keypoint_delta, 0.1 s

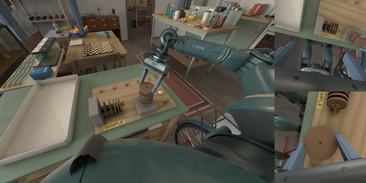R 51 312 335, -33 89 -31, -69 0 72, 69. L -196 62 254, 0 100 0, 93 0 37, 110. Base. Head -22 46. Camera 486, 0 73 69, 100 0 0

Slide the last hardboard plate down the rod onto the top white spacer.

R500507500496500504504500496 L500500500 E500500
